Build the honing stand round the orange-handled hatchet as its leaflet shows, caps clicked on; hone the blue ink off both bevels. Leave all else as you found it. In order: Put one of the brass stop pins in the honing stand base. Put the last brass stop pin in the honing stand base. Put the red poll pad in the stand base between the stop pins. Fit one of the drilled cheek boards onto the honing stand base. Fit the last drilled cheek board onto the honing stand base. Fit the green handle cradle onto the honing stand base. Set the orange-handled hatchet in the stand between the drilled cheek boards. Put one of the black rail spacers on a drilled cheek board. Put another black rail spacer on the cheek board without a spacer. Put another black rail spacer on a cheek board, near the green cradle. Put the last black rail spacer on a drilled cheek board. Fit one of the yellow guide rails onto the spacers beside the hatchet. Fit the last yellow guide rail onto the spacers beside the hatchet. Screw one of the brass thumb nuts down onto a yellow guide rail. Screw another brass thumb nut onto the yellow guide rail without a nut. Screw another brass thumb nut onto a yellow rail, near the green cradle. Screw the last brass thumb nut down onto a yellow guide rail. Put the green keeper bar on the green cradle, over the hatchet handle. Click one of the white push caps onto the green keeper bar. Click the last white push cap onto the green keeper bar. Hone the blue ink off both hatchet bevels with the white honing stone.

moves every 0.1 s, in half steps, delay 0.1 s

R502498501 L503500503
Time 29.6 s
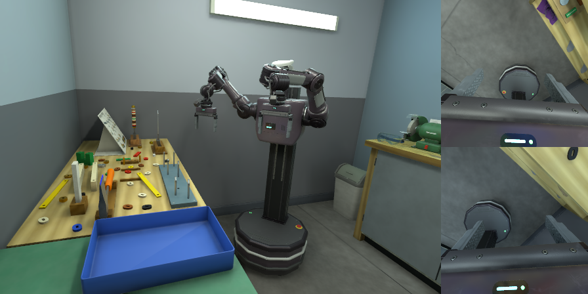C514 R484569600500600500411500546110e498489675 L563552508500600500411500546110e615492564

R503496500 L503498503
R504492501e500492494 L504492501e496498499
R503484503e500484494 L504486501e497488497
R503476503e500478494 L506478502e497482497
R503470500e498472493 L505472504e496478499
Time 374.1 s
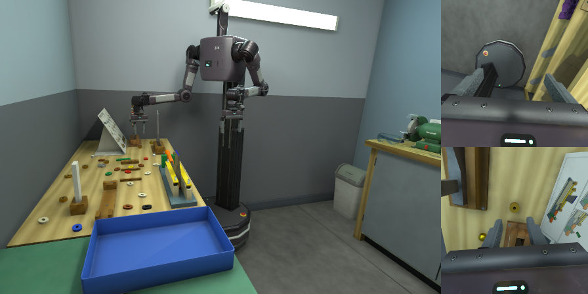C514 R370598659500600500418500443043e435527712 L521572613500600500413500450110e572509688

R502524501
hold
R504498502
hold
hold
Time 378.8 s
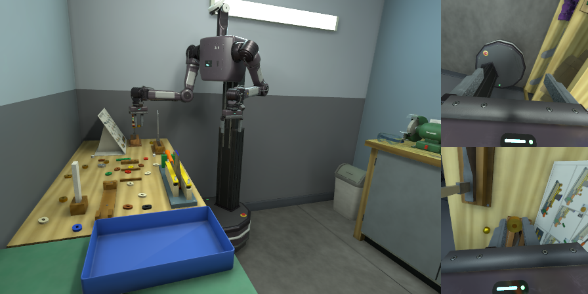C514 R370578654501600500418500443027e442527696 L522572610500600500414500449110e572509684

B523523510
B527527511
L503500499 B531532513
B535536515
B539539516
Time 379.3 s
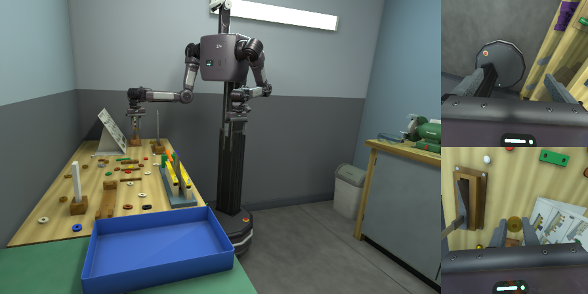C514 R375578624501600500421500439027e445527671 L529572588500600500416500445110e575509665

B542542517
B544545519
B546547520
B547549520
B549550520
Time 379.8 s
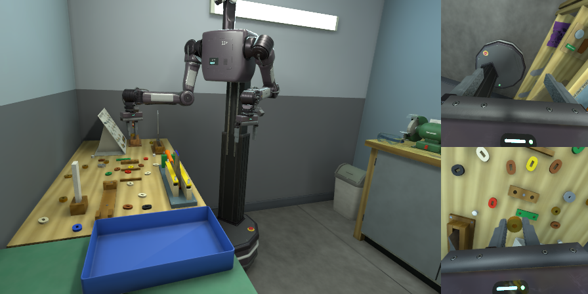C514 R385578580500600500426500433027e452527631 L542572554500600500420500439110e582509635

B549550521
B549550521
B548550520
B548549520
B546547520
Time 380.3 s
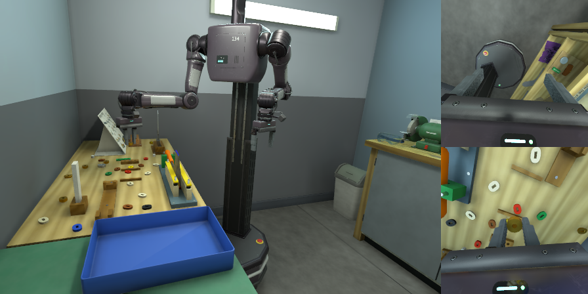C514 R400578532500600500431500428027e463527589 L558572519500600500425500433110e592509602

B544545519
B541542517
B538538516
B534535514
B530531513
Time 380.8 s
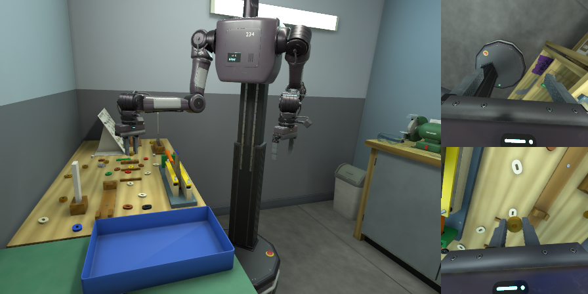C514 R416578494500600500436500423027e474527555 L574572491500600501430500429110e602509577

B526526511
B522522509
B517517507
B512512505
B507506503
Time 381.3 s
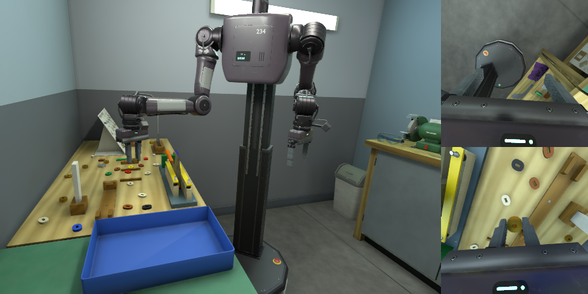C514 R425578474500600501439500421027e480527538 L583572477500600501432500426110e608509564

hold
hold
hold
hold
hold
